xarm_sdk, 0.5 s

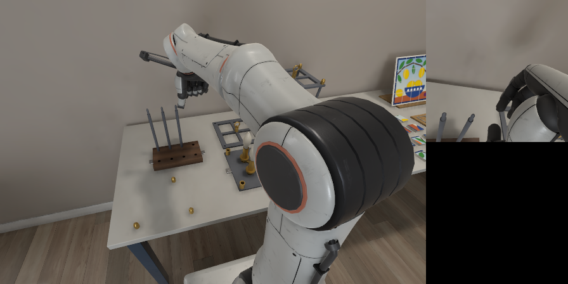R 679 80 1103, 12 15 -98, 90 -43 4, 13, tips 25 42 154, 25 91 157, 9 62 105, -14 57 94, -30 56 84. Base. Head -14 43. Camera 22 136 1496, 71 -18 -68, -25 -97 0
arm.set_servo_cartesian([678.8, 80.1, 1102.6, 177.4, -10.8, 65.1])
arm.set_gripper_position(83)
arm.move_thumb(24.6, 42.0, 154.1)
arm.move_index(24.9, 91.5, 156.5)
arm.move_middle(8.6, 61.9, 104.9)
arm.move_ring(-14.0, 57.2, 93.7)
arm.move_little(-30.2, 55.6, 84.4)
base.move(0.0, 0.0, 0.0)
head.move(-14.3, 43.0)

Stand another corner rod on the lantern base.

arm.set_servo_cartesian([703.5, 116.9, 1090.7, 176.6, -11.8, 70.0])
arm.set_gripper_position(82)
arm.move_index(24.9, 91.2, 156.4)
arm.move_middle(8.3, 62.3, 104.9)
arm.move_ring(-14.1, 57.2, 93.8)
arm.move_little(-29.7, 55.7, 83.9)
base.move(0.0, -0.1, 0.0)
